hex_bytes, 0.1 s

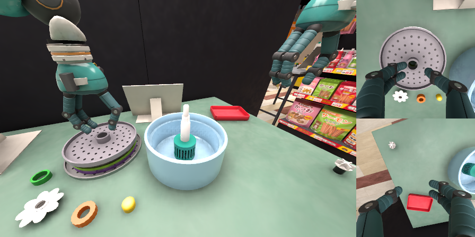R 267 56 278, 0 100 0, -98 0 -19, 55, tips 0 -36 146, 12 35 147, -12 35 147. L -198 167 254, 0 100 1, 100 0 5, 37, tips 0 27 145, 12 -26 147, -12 -28 146. Base. Head -11 30. Camera 251, 0 50 87, 100 0 0

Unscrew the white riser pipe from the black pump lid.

8008008008008008009058008008008008008008008008008068B37737FC802A65BD18007D67F380081D7F9800800800800800800800800
